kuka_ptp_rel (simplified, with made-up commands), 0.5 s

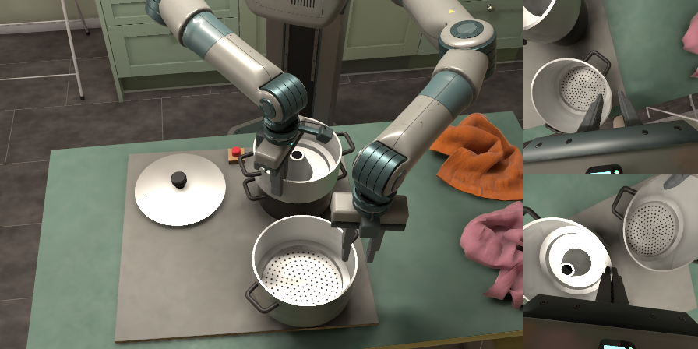R joints 104 -9 -104 56 -70 84 -18, 667 147 997, 0 0 -100, 99 -15 0, 2. L joints 104 32 -109 57 -74 86 -142, 772 341 997, 0 0 -100, -27 96 0, 36. Torso joints 676. Base. Camera 1427 356 2016, -60 -19 -78, -32 95 1

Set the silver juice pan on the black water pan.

R: PTP_REL {A1 -0.96, A2 -0.01, A3 -0.44, A4 0.31, A5 -0.60, A6 -0.88, A7 0.27}
R: GRIP(0.0)
L: PTP_REL {A1 -0.05, A2 -0.06, A3 0.00, A4 -0.17, A5 0.02, A6 0.01, A7 -0.10}
